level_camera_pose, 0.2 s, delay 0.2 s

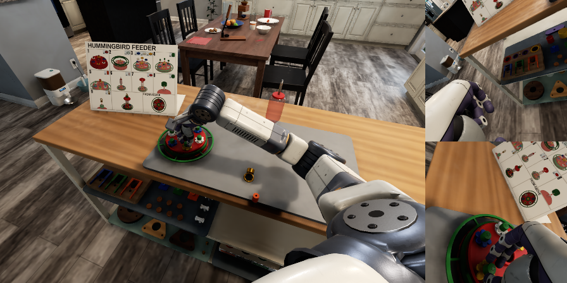R -90 466 491, 0 100 0, -65 0 76, 13, tips 15 32 124, 24 59 126, 6 61 125, -10 42 56, -22 42 51. L -503 471 69, -1 100 9, 14 9 -99, 23, tips 17 -20 106, 16 -73 108, 6 -44 74, -10 -40 66, -21 -39 59. Base. Head -33 44. Camera 546, 0 69 72, 100 0 0
R477616373500600500435500576013t500500500i500500500m500500500r500500500l500500500 L374618267499600509514509401023t500500500i500500500m500500500r500500500l500500500 B500500500 E500500

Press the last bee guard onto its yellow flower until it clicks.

R477616373500600500435500576017t500499500i500503500m500502500r500499504l501497503
